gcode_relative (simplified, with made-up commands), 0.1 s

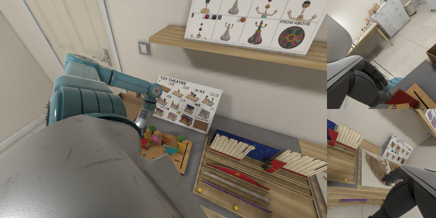R 395 -339 1074, 0 0 -100, 100 0 0, 96, tips 15 -12 123, 21 106 124, 4 106 125. L 169 443 939, -6 -7 -100, 80 60 -9, 13, tips 15 -33 125, 21 -61 125, 5 -60 125. Base. Head 60 45. Camera 74 70 1486, 35 61 -71, 87 -50 0

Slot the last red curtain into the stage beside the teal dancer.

T2 G91 G1 X0.0 Y0.0 Z0.0 A0.0 B0.0 C0.0 S12.7
M100 (base) 0.6 -1.2 0.1
